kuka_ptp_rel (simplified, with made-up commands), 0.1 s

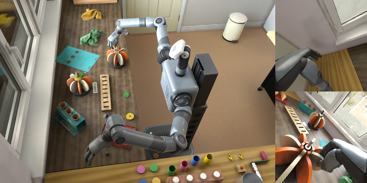R joints 97 117 -119 81 146 -53 -66, 427 -639 142, 3 1 -100, 90 43 3, 4, tips 17 37 123, 24 58 124, 6 57 125, -14 43 57. L joints 77 87 -40 70 -106 90 -156, 603 452 426, 0 0 -100, -91 -42 0, 96, tips 17 13 122, 29 -106 123, 6 -107 125, -18 -107 121. Torso joints 612. Base. Camera 519 968 1541, -12 -61 -78, -99 16 3

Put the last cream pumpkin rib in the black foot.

R: PTP_REL {A1 -0.10, A2 -0.14, A3 -0.15, A4 -0.07, A5 0.25, A6 0.16, A7 -0.22}
R: GRIP(0.2)
